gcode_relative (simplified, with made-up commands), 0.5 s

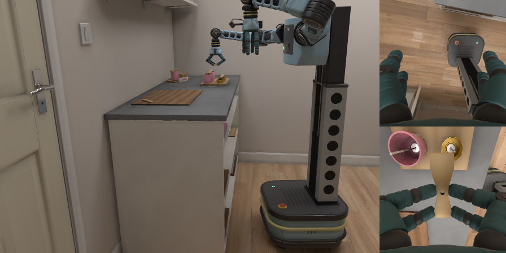R 467 -502 957, 0 0 -100, -99 13 0, 10, tips 19 -13 108, 19 13 108, -19 18 109, -19 -17 109. L 348 289 1095, 0 0 -100, 0 -100 0, 112, tips 19 66 131, 19 -66 131, -19 -66 131, -19 66 131. Base. Camera 551 1734 1171, 5 -96 -27, -100 -4 -4

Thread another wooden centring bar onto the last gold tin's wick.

T1 G91 G1 X1.5 Y0.8 Z-0.1 A0.0 B0.0 C0.0 S6.4
T1 M100 (index) 0.0 0.6 1.8
T2 G91 G1 X1.5 Y0.9 Z-0.7
M100 (base) -16.1 -9.7 -2.9
